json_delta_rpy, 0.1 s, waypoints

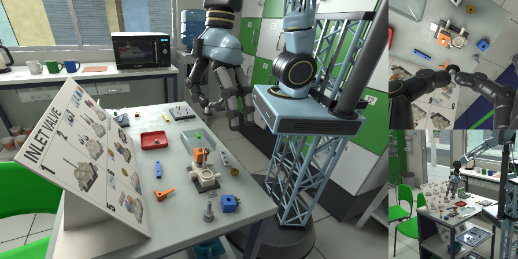R 422 394 234, 7 12 -99, -71 70 3, 4, tips 0 -16 158, 30 100 173, 0 12 160, -30 101 173. Camera 446 834 427, 2 -86 -50, -100 -4 2

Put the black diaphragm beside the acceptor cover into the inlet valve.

{"arm": {"position": {"x": -7.1, "y": 22.9, "z": -12.8}, "rotation": {"roll": -1.2, "pitch": 1.3, "yaw": 5.4}, "grip": 0.00, "thumb": {"thumb_x": 0.0, "thumb_y": 2.9, "thumb_z": -1.3}, "index": {"index_x": 0.0, "index_y": -0.3, "index_z": 0.0}, "middle": {"middle_x": 0.0, "middle_y": -4.1, "middle_z": -2.5}, "ring": {"ring_x": 0.0, "ring_y": -0.3, "ring_z": 0.2}}}
